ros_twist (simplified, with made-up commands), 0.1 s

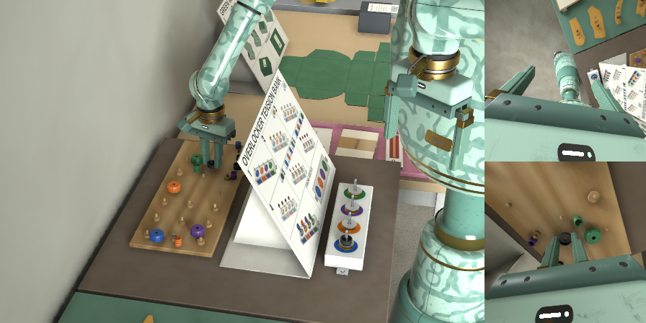R 216 -581 37, -1 0 -100, 29 -96 0, 24. L 389 133 467, 0 0 -100, 0 -100 0, 110. Base. Camera 1264 729 1080, -56 -64 -53, -75 66 -1

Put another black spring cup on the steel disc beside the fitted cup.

right_twist: {linear: {x: 0.117, y: 0.100, z: 0.161}, angular: {x: -0.01, y: 0.00, z: -0.09}}
right_gripper: {position: 0.015}
left_twist: {linear: {x: 0.000, y: 0.000, z: 0.000}, angular: {x: 0.00, y: 0.00, z: 0.00}}
left_gripper: {position: 0.110}
cmd_vel: {linear: {x: 0.000, y: 0.000}, angular: {z: 0.00}}
